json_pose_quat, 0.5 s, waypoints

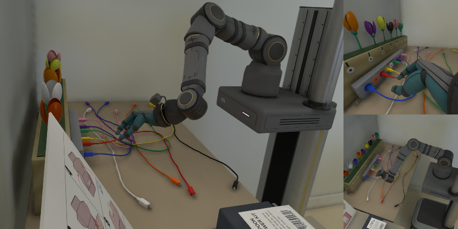R 589 142 74, 76 9 -65, 11 -99 0, 11, tips 12 23 105, 13 56 106, 6 37 58. Base. Camera 740 908 413, -34 -88 -33, -94 33 10
{"arm": {"position": [0.589, 0.142, 0.074], "rotation": [0.024, -0.906, -0.051, -0.419], "gripper": 0.011, "thumb": [0.012, 0.023, 0.105], "index": [0.013, 0.056, 0.106], "middle": [0.006, 0.037, 0.058]}, "base": [0.000, 0.000, 0.000]}

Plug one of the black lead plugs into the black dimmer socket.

{"arm": {"position": [0.392, 0.251, 0.066], "rotation": [0.136, -0.860, -0.286, -0.400], "thumb": [0.013, 0.023, 0.105], "middle": [0.006, 0.037, 0.062]}}
